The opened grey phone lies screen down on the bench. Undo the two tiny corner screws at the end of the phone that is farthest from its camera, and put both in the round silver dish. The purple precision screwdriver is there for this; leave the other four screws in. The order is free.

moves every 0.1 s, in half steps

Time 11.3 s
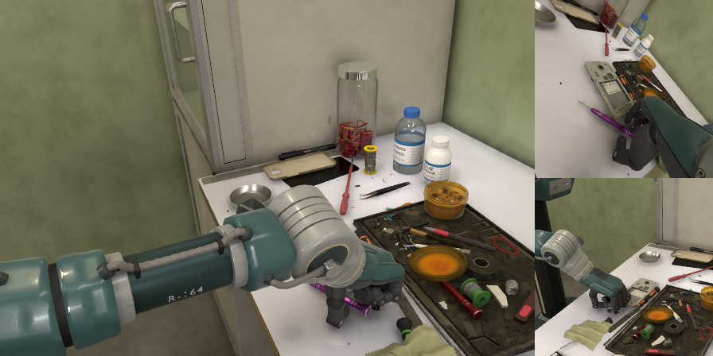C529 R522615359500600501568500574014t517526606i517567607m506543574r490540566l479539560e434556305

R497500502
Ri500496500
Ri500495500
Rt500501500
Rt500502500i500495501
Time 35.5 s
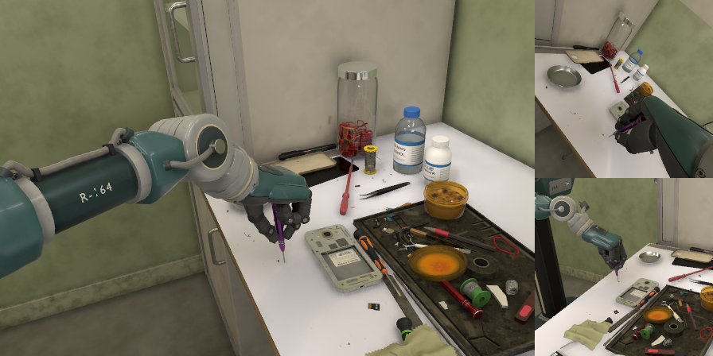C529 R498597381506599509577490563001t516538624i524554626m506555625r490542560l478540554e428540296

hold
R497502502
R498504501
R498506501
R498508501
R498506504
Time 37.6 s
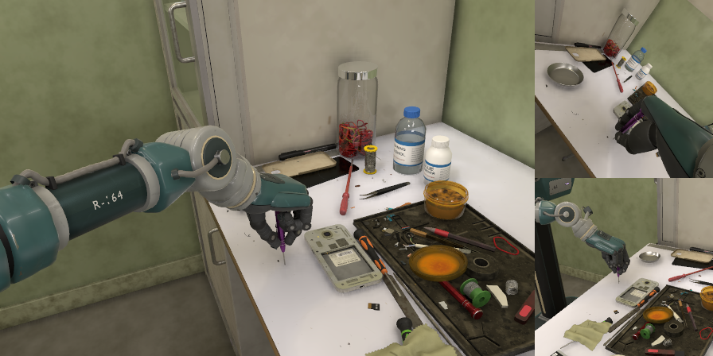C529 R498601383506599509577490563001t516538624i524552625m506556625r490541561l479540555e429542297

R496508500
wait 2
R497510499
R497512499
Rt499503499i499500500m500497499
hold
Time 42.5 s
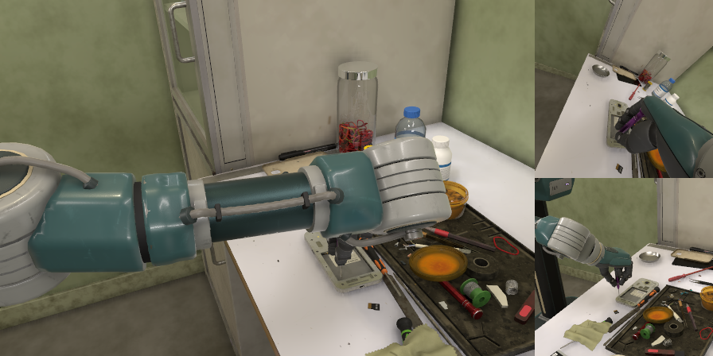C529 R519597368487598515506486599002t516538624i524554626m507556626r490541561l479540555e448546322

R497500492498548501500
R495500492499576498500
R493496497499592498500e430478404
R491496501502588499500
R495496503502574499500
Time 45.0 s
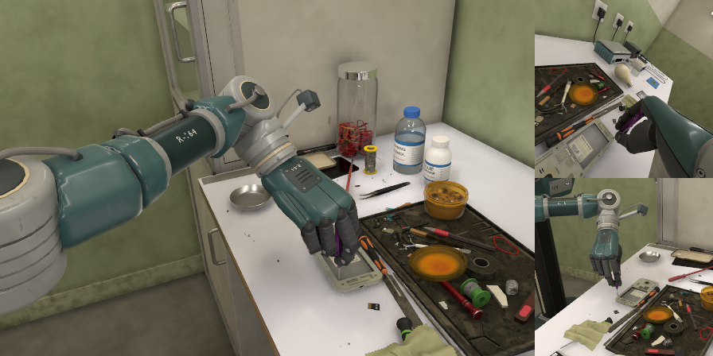C529 R518597368519598498564486424002t516538624i524554626m507556626r490541561l479540555e446546319

hold
hold
R503498501500522500500e512500523
R506498499500548500500
R506498501500578500500
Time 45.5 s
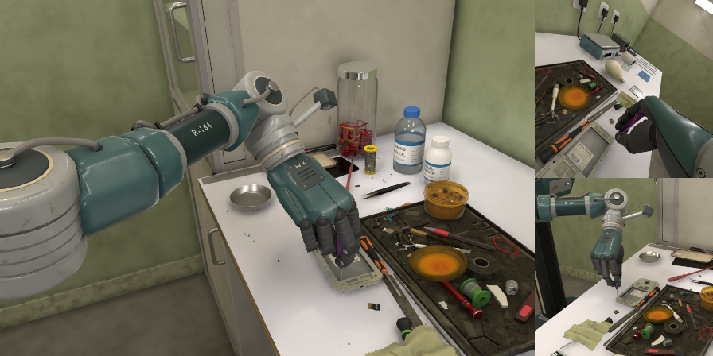C529 R519597368518598494546486412002t516538624i524554626m507556626r490541561l479540555e449547324

R502500503500598500500e539508608
R499502506500604500500e543466617
R500498504500600500500e539436619
R502492499499588498500e528440612
R502492499500572500500e513464603
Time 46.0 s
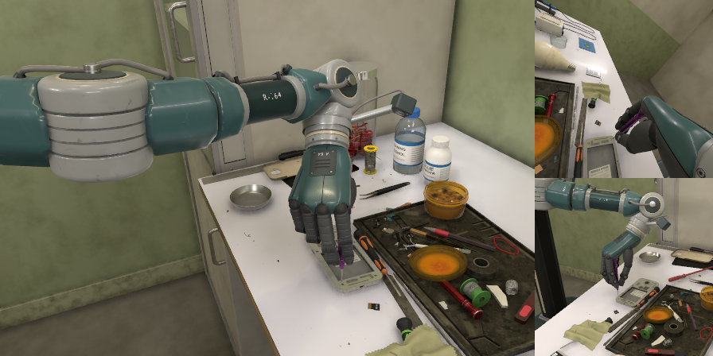C529 R519598368507598482466486407002t516538624i524554626m507556626r490541561l479540555e458539351

R499494498500548500500e504486573
R497496499
hold
hold
R497500502500500500500
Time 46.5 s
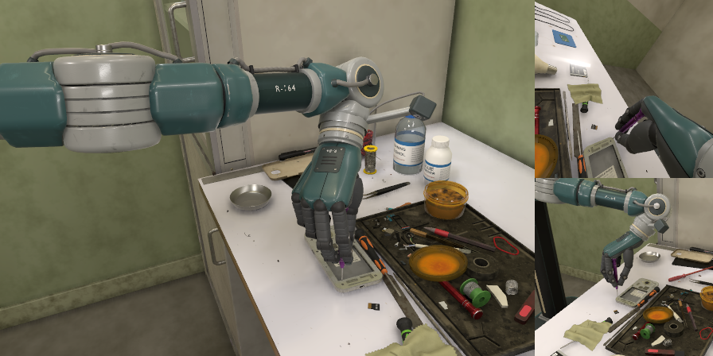C529 R519597367505598481452486413002t516538624i524554626m507556626r490541561l479540555e458537360

hold
hold
R497502502
R499506503
R499508503
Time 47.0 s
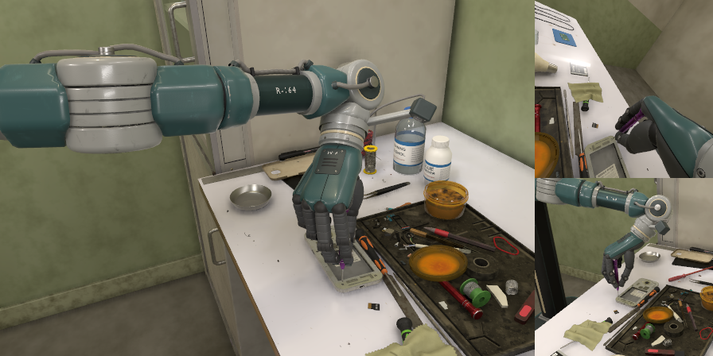C529 R520598368504598481452486413002t516538624i524554626m507556626r490541561l479540555e458537361

hold
R496504500
R496504500
hold
hold
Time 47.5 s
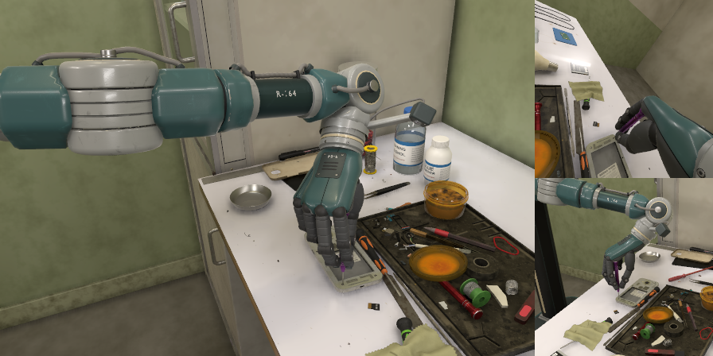C529 R520599368504598481452486413002t516538624i524554626m507556626r490541561l479540555e458538362

R497500502
R497502502
hold
hold
R497498499
R497494499
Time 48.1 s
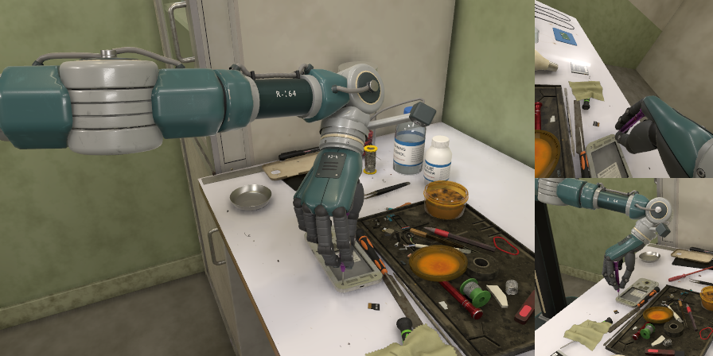C529 R520599368504598481452486413001t516538624i524554626m507556626r490541561l479540555e458539362

R496494500
R494494499
R494498499
R496500500
R497504502
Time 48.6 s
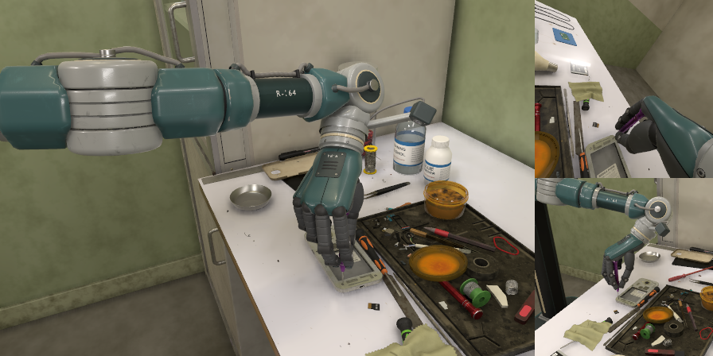C529 R520599368504598481452486413002t516538624i524554626m507556626r490541561l479540555e458538361

hold
R496502500
hold
hold
R497498499
R497494499
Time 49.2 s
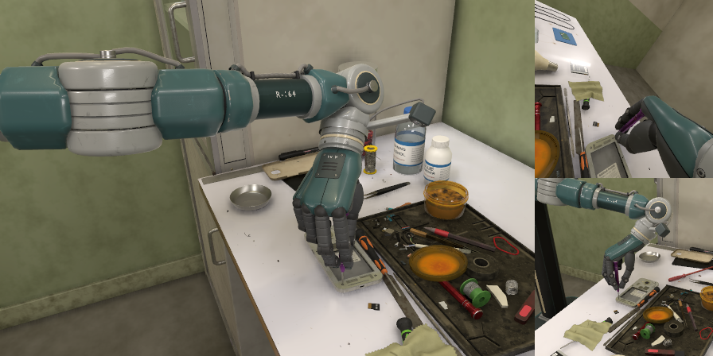C529 R520599368504598481452486413001t516538624i524554626m507556626r490541561l479540555e458538362

R496494500
hold
R496498500
R496500500
R496504500
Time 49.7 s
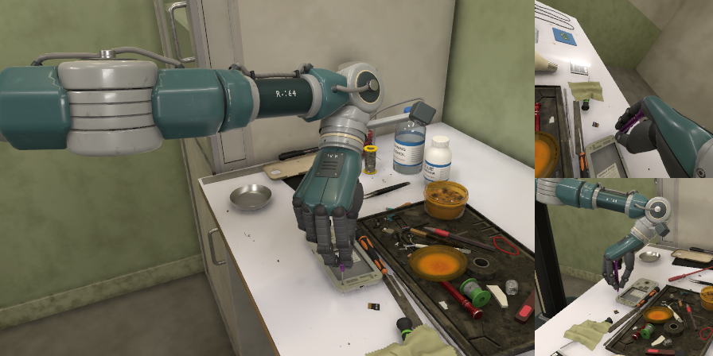C529 R519599368504598481452486413002t516538624i524554626m507556626r490541561l479540555e458538361

R496504500
hold
hold
R496498500
R496494500
R497494499
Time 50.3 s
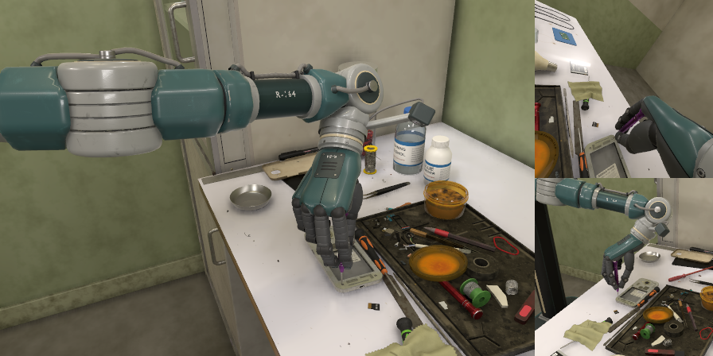C529 R519599368504598481452486413002t516538624i524554626m507556626r490541561l479540555e458538361

R498494501
hold
R497500502
R496504500
R496504500
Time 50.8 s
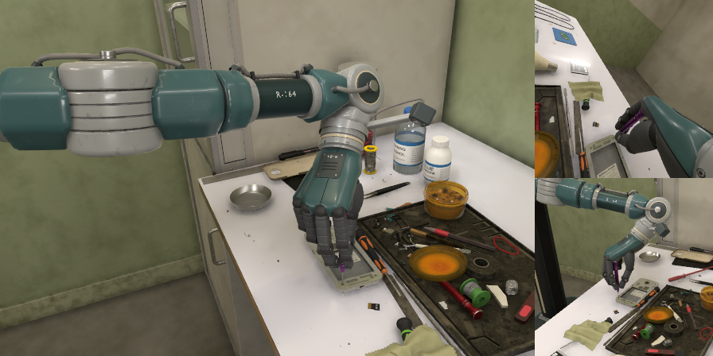C529 R520599368504598481452486413001t516538624i524554626m507556626r490541561l479540555e458538361

R496502500
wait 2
R496506500500490500500
R494510499500480500500
R494510499500466500500e498488456
R494508499500458500500e497482450
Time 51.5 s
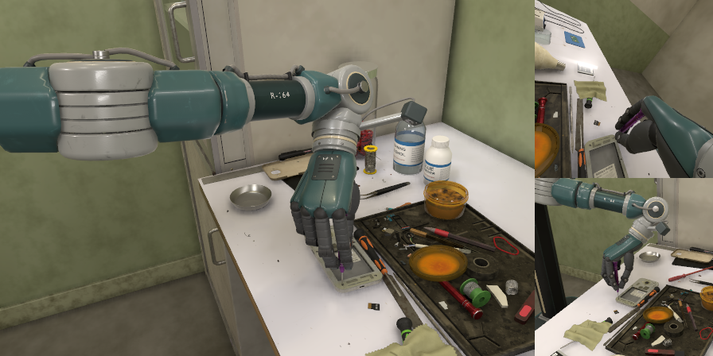C529 R519600368507598482463486408001t516538624i524554626m507555625r490541561l479540555e458537356

R494508499500460500500
R496508500500470500500
R496508500500482500500
hold
hold
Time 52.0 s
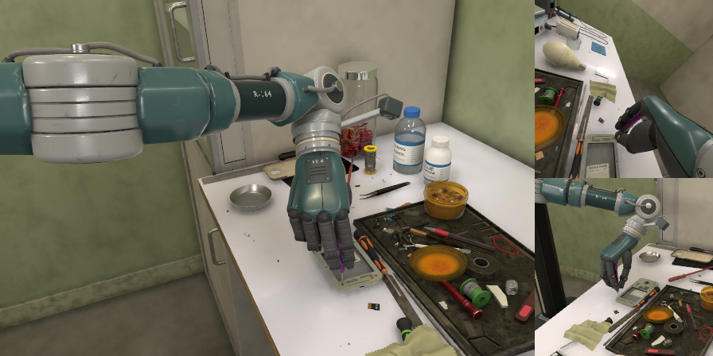C529 R519600368511598484484486402001t517538624i524554626m507555625r490541561l479540555e458534348

R498508501500488500500
R500508500500474500500
R497508499500460500500t498503500
R496508498498448501500
R496508498498442501500
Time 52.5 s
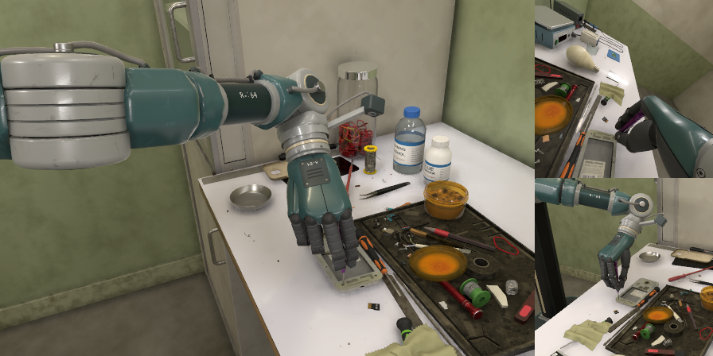C529 R519600368515598487509486401001t516538625i524554626m506555625r490541561l479540555e456532341

R496508498498440501500e482480441
R494506499500442500500t499504498i499498499m500499499
R494506499500442500500
R497506499500452500500
R497506499500464500500
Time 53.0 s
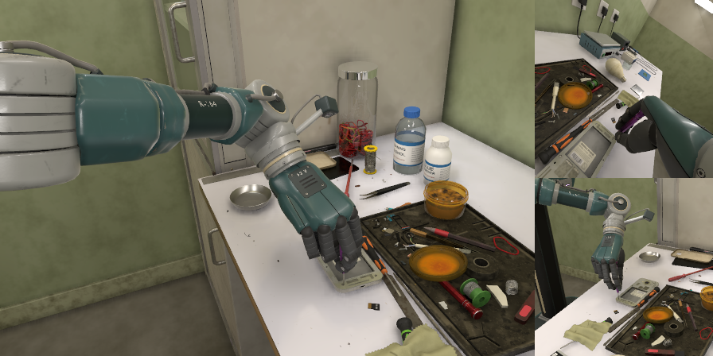C529 R519600368519598495553486416001t517538624i524554625m506554624r490541561l479540555e451528327

R498506501500480500500i500497499m500501500
hold
hold
hold
R498494501
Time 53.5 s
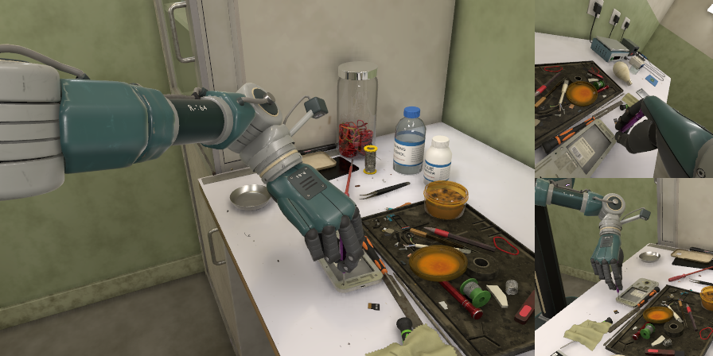C529 R519600368519598497560486421001t516538624i524553625m506555624r490541561l479540555e450528324

R497484502
R497484502
Rm500497500
hold
Rt500503499
